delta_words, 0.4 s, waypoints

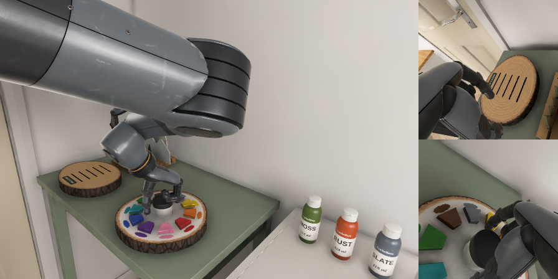R -108 398 610, -1 100 0, 83 1 55, 50, tips 17 0 123, 28 91 125, 6 43 73, -13 40 66. L -269 278 839, 0 100 0, 97 0 23, 24, tips 16 -19 123, 26 -74 125, 6 -44 75, -13 -40 66. Camera 453, 1 33 95, 100 -3 0

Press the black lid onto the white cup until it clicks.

R up 22 tipaway 0 close 5t500504501i500496501m500500501r500500500 L right 0 open 1t500500500i500501500m500500500r500500500
